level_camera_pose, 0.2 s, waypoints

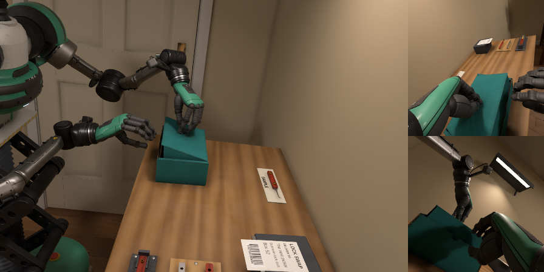R -107 435 851, 89 46 4, 46 -89 3, 28, tips 14 25 124, 22 68 126, 4 67 125, -13 66 121, -28 69 109. L -16 417 905, -11 97 -22, -75 6 65, 0, tips 12 -47 122, 21 -50 125, 3 -52 126, -13 -51 122, -28 -53 110. Base. Camera 532, 5 43 90, 99 -12 0
R473609463589546504546411503028t500500500i500500500m500500500r500500500l500500500 L496604476489597478425506565000t500500500i500500500m500500500r500500500l500500500 B500500500

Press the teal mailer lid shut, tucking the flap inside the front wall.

R475610449589546504546411503030t500499500i500501499m500501500r500503500l501502500 L495607476493598481425507566000t504490496i499508496m501505498r500499500
